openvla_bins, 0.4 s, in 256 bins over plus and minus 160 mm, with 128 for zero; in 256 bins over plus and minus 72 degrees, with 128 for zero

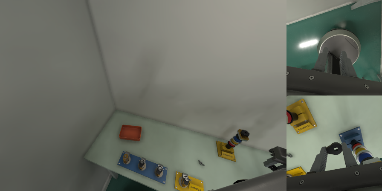R 608 333 503, 1 74 67, 89 30 -34, 35. L -283 542 489, 0 74 67, 74 -45 50, 30. Base. Camera 748, 0 -74 -67

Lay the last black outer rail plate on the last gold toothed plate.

36 120 148 129 107 109 60 128 128 128 128 128 128 69 128 128 128
